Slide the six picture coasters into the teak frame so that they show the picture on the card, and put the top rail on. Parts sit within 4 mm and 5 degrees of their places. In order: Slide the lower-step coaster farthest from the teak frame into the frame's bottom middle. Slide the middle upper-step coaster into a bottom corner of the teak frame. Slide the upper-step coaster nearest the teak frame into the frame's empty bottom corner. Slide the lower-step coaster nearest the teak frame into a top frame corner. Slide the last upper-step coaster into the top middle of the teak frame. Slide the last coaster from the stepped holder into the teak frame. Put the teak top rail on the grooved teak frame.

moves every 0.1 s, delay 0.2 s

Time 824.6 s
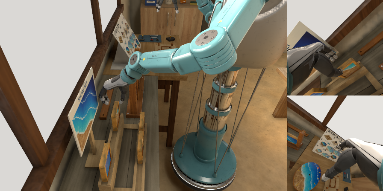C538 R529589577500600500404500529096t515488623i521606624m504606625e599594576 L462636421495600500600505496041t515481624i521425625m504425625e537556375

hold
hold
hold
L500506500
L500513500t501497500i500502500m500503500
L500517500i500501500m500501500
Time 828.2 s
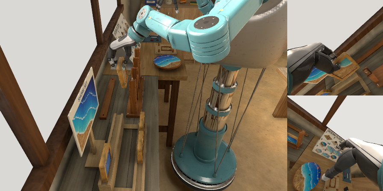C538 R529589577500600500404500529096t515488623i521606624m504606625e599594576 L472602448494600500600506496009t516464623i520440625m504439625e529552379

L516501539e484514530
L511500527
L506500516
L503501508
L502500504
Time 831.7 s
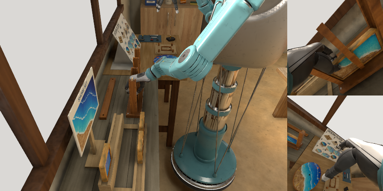C538 R529589577500600500404500529096t515488623i521606624m504606625e599594576 L480659467479598500598521495015t516467624i521437625m504437625e534582405

Lt500513501i500489500m500490500
hold
hold
hold
L500488500m500499500
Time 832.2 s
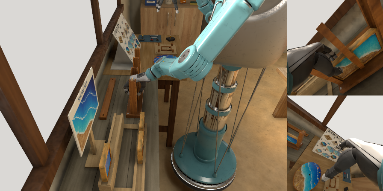C538 R529589577500600500404500529096t515488623i521606624m504606625e599594576 L480659467479598500598521495040t515481625i521425625m504425625e534582405

L500475500
L500462500
L500453500e490482483
L500447500e488479484
L500446498e490479484
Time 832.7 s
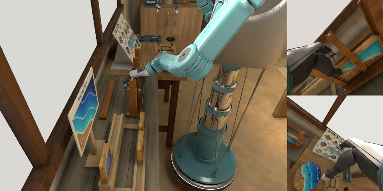C538 R529589577500600500404500529096t515488623i521606624m504606625e599594576 L480644467478598500598522495041t516481625i521425625m504424625e532577399

L502447491e494478481
L504452481500500499500e498475475
L506464467500500497500e505471466
L508479455500500494500e513467459
L509491448500500494500e520465458
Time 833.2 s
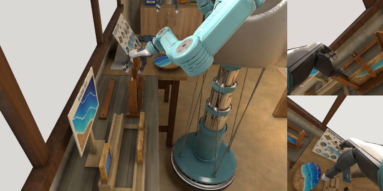C538 R529589577500600500404500529096t515488623i521606624m504606625e599594576 L481620462479598501598521495042t516481625i521425625m504424625e530564386

L510501447500499494500
L510510448500499494500
L509518451500500494500
L508530457500500495500
L507540465500499496500
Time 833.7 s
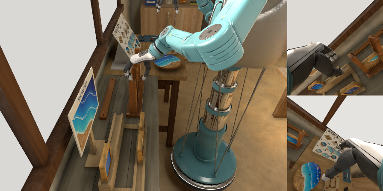C538 R529589577500600500404500529096t515488623i521606624m504606625e599594576 L487619435490599501599510495042t516481625i521425625m504424625e542547368

L505547475
L503550483
L502545490
L502537495
L501525499
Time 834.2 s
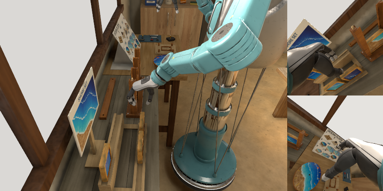C538 R529589577500600500404500529096t515488623i521606624m504606625e599594576 L490642420495600501600505496042t516481625i521425625m504424625e545552368

L500515500e496508506
L500508500
L499504500
hold
hold
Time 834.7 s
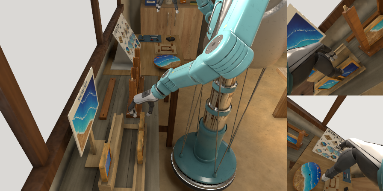C538 R529589577500600500404500529096t515488623i521606624m504606625e599594576 L490652419494600501600506496042t516481625i521425625m504424625e544557370

hold
L500506500
L500513500t500497500i500503500m500503500
L500517500t500496500i500502500m500501500
L500517500500501500500t500490498i500506499m500503499
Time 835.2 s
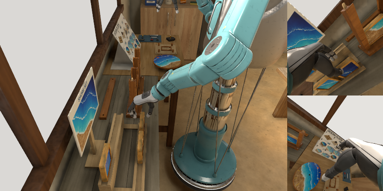C538 R529589577500600500404500529096t515488623i521606624m504606625e599594576 L490656420494600500600506496039t516480625i521426625m504426625e544559371

L501517500t499496500i500504500m500504500
L501515500t499497500i500505500m500505500
L500508500
Lt500496499i500503499
Lt501488497i500507498m500503499
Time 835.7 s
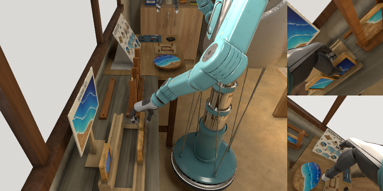C538 R529589577500600500404500529096t515488623i521606624m504606625e599594576 L490663420495600501600505495028t515474624i521432625m504431625e544564374

Lt500498500i500502500m500503500
Lt500496501i501506501m500508500
Lt500503502i501500502m500502501
Lt500496499i500502499m500501499
Lt500499500i500502500m500502500
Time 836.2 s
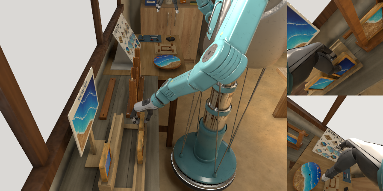C538 R529589577500600500404500529096t515488623i521606624m504606625e599594576 L490662420495600501600505495016t515469624i521438626m504437625e544564374

Lt500496500i500505500m500505500
Li500503501m500504501
L500501500t500501500i500501500m500502500
Lt501492498i499505498m500501499
Lt501485495i499510496m500504498
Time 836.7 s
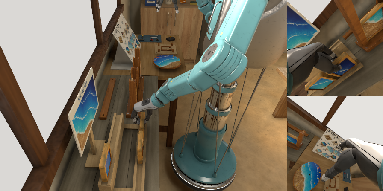C538 R529589577500600500404500529096t515488623i521606624m504606625e599594576 L490663420494600501600506495013t515468625i521439626m504439626e544564374

L500499500t502480492i499513495m500505497
L500491500m501506497
L500482500t502481493i499514495m501507497
L500472500t502482494
L500463500
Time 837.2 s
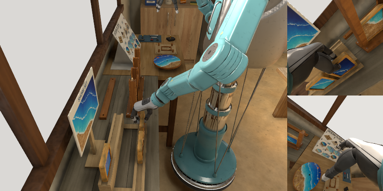C538 R529589577500600500404500529096t515488623i521606624m504606625e599594576 L490658420495600501600506495009t515464623i521440625m504440625e544562373

L500454501
L500448502
L499445504
L499446506
L499446509
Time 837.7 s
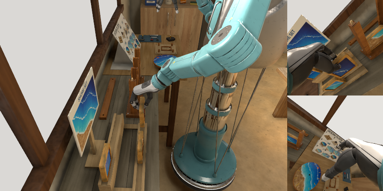C538 R529589577500600500404500529096t515488623i521606624m504606625e599594576 L490635420494600501600506495009t515464624i520440625m504440625e546546365

L499446512
L499448518
L498453525
L497466536e480512513
L496479546
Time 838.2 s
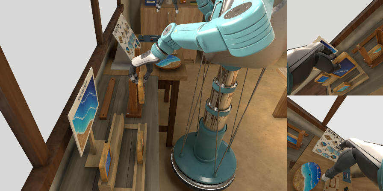C538 R529589577500600500404500529096t515488623i521606624m504606625e599594576 L490607428494600501600506495009t515464624i520440625m504440625e546537363

L496490553
L496497555
L496500555
L496500555e468528552
L496500556e471522555
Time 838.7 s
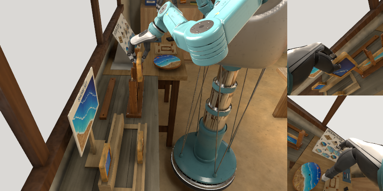C538 R529589577500600500404500529096t515488623i521606624m504606625e599594576 L487602458495600501600505495009t515464624i520440625m504440625e528554381

L496500556e476519556
L497501555500500500500e481516556
L496500555e484511556
L496500555e487507556
L496500555e491504555
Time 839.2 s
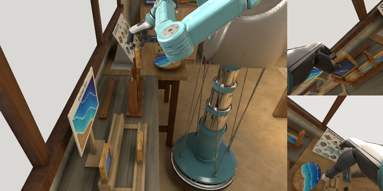C538 R529589577500600500404500529096t515488623i521606624m504606625e599594576 L485602485495600500600505495009t515464624i520440625m504440625e516564410

L496500555e495501554
L497500553e499499553
L497500547e501497546
L497500538
L498500526
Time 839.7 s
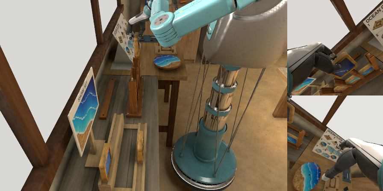C538 R529589577500600500404500529096t515488623i521606624m504606625e599594576 L483602513495600500600505495009t515464624i520440625m504440625e513564439

L499500515
L499499508
L499499504
hold
L500500500
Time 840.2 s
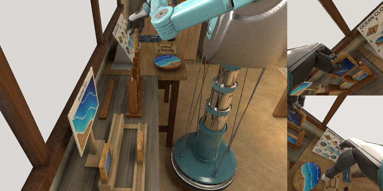C538 R529589577500600500404500529096t515488623i521606624m504606625e599594576 L482602521495600500600505495009t515464624i520440625m504440625e514563447

hold
hold
L500507499501500502500
L500515499502500503500
L500517499
L500515499501500501500t501482494m500506498
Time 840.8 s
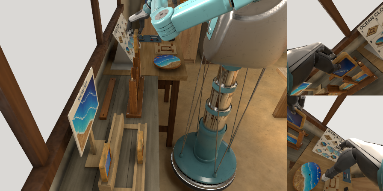C538 R529589577500600500404500529096t515488623i521606624m504606625e599594576 L482605521493600502600508495009t515464624i520440625m504440625e515565446

L500514499500500501500
L500515500
L500517501
L500522500
L500531500t501484494i500514495e506508501
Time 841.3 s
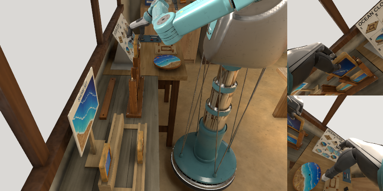C538 R529589577500600500404500529096t515488623i521606624m504606625e599594576 L482614521491600502600509495009t515464624i520440625m504440625e517568445

L500538500e508510502
L500535500e509510503
L500529499t501488496i500509497m500504498
L500521500t500496499i500503499m500501500
L500515500t499500500i500499500m500499500
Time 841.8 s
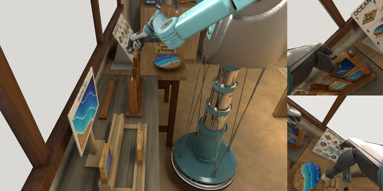C538 R529589577500600500404500529096t515488623i521606624m504606625e599594576 L482631521491600502600509495009t515465624i521441625m504440625e522573447

L500508500t500501500i499498500m500498500
L500503500t500501500i499498500m500498500
Lt500502500i500497500m500497500
Lt500506500i500495500m500495500
Lt500512500i500490500m500490500
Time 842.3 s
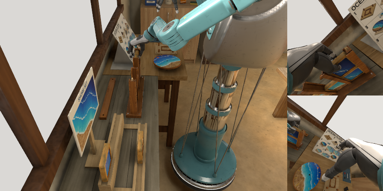C538 R529589577500600500404500529096t515488623i521606624m504606625e599594576 L482635521491600502599509495016t515468624i521437626m504437625e523575447

Lt500513500i500488500m500489500
hold
hold
hold
L500488500
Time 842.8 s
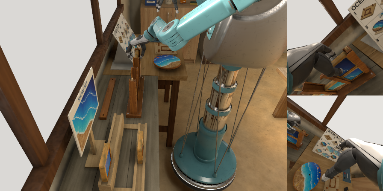C538 R529589577500600500404500529096t515488623i521606624m504606625e599594576 L482635521491600502600509495041t515481624i521425626m504425625e523575447

L500475498
L498464491
L496460481e484486477
L494466467e484487465
L493478454e489491455
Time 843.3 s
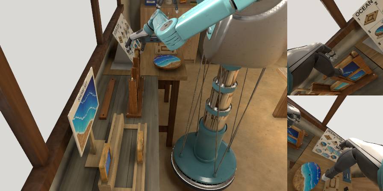C538 R529589577500600500404500529096t515488623i521606624m504606625e599594576 L481622517491600502599509495042t515481624i521424626m504425625e519571442

L492490447e495494449
L492497445499500499500e500494447
L492501445e504493448
L492502445e507490449
L491501445500499499500
